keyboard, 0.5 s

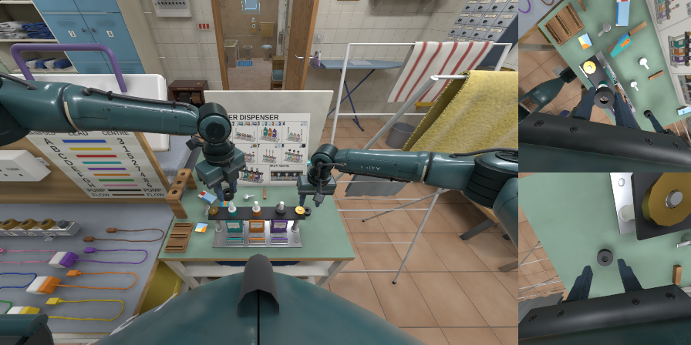R 180 505 373, 0 100 0, -100 0 1, 46. L -89 370 309, 0 100 -1, 70 1 71, 33. Base. Head 0 44. Camera 565, 0 69 72, 100 0 0

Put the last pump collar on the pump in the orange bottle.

R> f39 s1 x22 L> d6 f26 s7 x9
